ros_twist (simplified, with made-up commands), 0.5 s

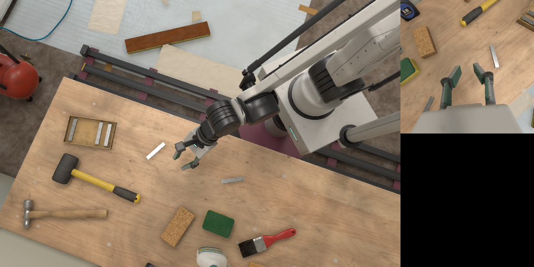R 590 20 77, 61 14 -78, 23 -97 1, 32. Camera 573 110 987, -9 -16 -98, -90 44 1

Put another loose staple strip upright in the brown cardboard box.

twist: {linear: {x: -0.164, y: 0.162, z: -0.020}, angular: {x: 0.00, y: 0.00, z: -0.60}}
gripper: {position: 0.032}
